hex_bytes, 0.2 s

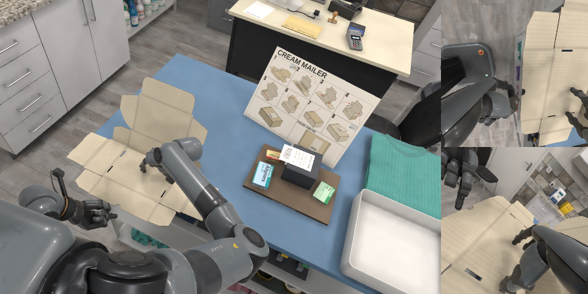R -110 888 578, 2 100 6, -91 -1 42, 50, tips 16 2 124, 28 93 125, 6 44 64, -13 42 57. L -211 864 420, 94 22 25, 21 -98 5, 0, tips 35 -77 94, 29 -110 121, 6 -40 64, -13 -38 59. Base. Camera 1767, 9 78 62, 99 -12 0

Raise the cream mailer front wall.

800800800800800800A2380080080080080080080080C7E97FE80D7E9800800800800800800FFF800800800800800800800800800800800800800800800
